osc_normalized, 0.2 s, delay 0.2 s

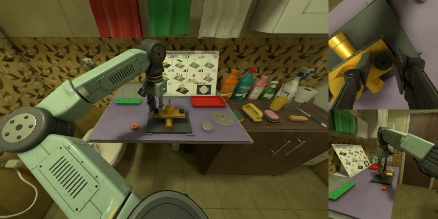R 635 72 105, 0 0 -100, 51 86 0, 34. Base. Camera 241 6 439, 76 6 -65, 7 -100 0

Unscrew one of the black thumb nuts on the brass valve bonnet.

[-0.002, 0.001, 0.004, -0.002, 0.001, 0.667, 0.86, 0.000, 0.000, 0.000]
